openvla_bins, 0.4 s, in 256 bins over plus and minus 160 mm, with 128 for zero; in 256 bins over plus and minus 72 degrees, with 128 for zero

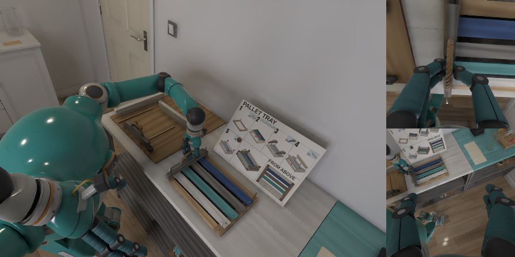R -127 166 439, 53 39 75, 38 68 -63, 126, tips 0 -75 146, 12 74 147, -12 74 147. L -13 127 1049, -11 75 66, 67 54 -50, 0, tips 0 3 144, 12 -3 145, -12 -5 145. Base. Camera 1683, 10 -75 -66

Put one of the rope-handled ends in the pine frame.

128 128 128 128 128 128 255 128 128 128 128 128 128 128 128 128 128 130 130 128 128 128 0 128 128 128 128 128 128 128 128 128 128 128 128
